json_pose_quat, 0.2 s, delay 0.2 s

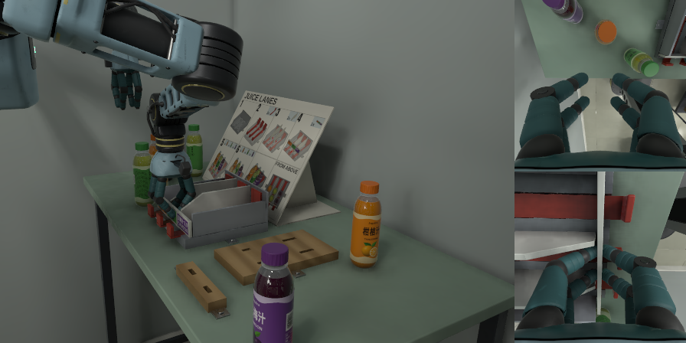R 368 49 50, 0 0 -100, -100 -3 0, 0, tips 18 -8 130, 19 7 130, -19 6 130, -19 -9 129. L 360 352 249, 0 0 -100, 0 -100 0, 30, tips 19 23 131, 19 -23 131, -19 -23 131, -19 23 131. Base. Camera 63 -836 397, 49 83 -27, 86 -50 1
{"right": {"position": [0.368, 0.049, 0.050], "rotation": [0.001, -0.717, 0.697, 0.002], "gripper": 0.000, "thumb": [0.018, -0.008, 0.130], "index": [0.019, 0.007, 0.130], "middle": [-0.019, 0.006, 0.130], "ring": [-0.019, -0.009, 0.129]}, "left": {"position": [0.360, 0.352, 0.249], "rotation": [0.002, 1.000, 0.000, 0.002], "gripper": 0.030, "thumb": [0.019, 0.023, 0.131], "index": [0.019, -0.023, 0.131], "middle": [-0.019, -0.023, 0.131], "ring": [-0.019, 0.023, 0.131]}, "base": [0.000, 0.000, 0.000]}

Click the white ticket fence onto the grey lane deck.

{"right": {"position": [0.369, 0.049, 0.054], "rotation": [-0.001, -0.717, 0.697, 0.001], "thumb": [0.018, 0.026, 0.104], "index": [0.019, -0.037, 0.086], "middle": [-0.019, -0.038, 0.085], "ring": [-0.019, 0.034, 0.088]}, "left": {"position": [0.363, 0.353, 0.247], "rotation": [0.002, 1.000, 0.000, 0.001]}}
